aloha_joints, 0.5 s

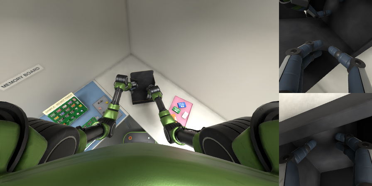R joints -14 4 78 -7 -44 -154, 536 -89 21, -1 17 -99, -100 8 3, 41, tips 0 -29 145, 12 28 146, -12 29 146. L joints -12 9 89 3 -94 -43, 570 41 132, 40 -58 -71, -39 59 -71, 13, tips 0 15 145, 12 -14 147, -12 -15 147. Torso joints 812. Base. Head 0 63. Camera 92 1 938, 45 0 -89, 0 -100 0
[-0.210, 0.154, 1.555, 0.056, -1.643, -0.759, 0.10, 0.000, 0.015, 0.145, 0.012, -0.014, 0.147, -0.012, -0.015, 0.147, -0.249, 0.077, 1.366, -0.117, -0.763, -2.688, 0.32, 0.000, -0.029, 0.145, 0.012, 0.028, 0.146, -0.012, 0.029, 0.146, 0.812, 0.000, 0.000, 0.000, -0.001, 1.099]

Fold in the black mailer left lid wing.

[-0.125, 0.150, 1.554, 0.076, -1.661, -1.114, 0.16, 0.000, 0.018, 0.145, 0.012, -0.017, 0.147, -0.012, -0.022, 0.148, -0.247, 0.083, 1.331, -0.109, -0.740, -2.691, 0.39, 0.000, -0.036, 0.147, 0.012, 0.030, 0.148, -0.012, 0.029, 0.146, 0.812, 0.000, 0.000, 0.000, 0.002, 1.099]
